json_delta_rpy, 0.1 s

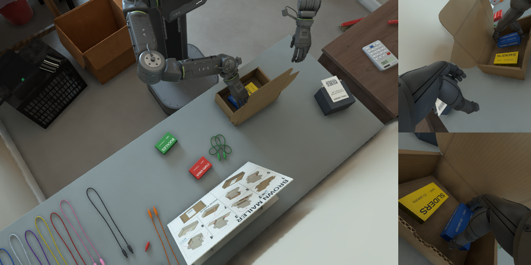R 561 -23 828, 5 0 -100, 99 13 5, 81, tips 12 -6 104, 17 88 104, 3 87 105, -11 87 103, -23 80 90. L 552 242 951, 4 -3 -100, -82 56 -6, 62, tips 13 -2 104, 18 -76 105, 3 -77 105, -11 -77 102, -22 -75 92. Base. Camera 908 -492 1939, -27 20 -94, 56 83 1

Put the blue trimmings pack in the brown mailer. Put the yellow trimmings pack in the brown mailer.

{"right": {"position": {"x": 0.0, "y": -0.5, "z": -1.1}, "grip": 0.82}}
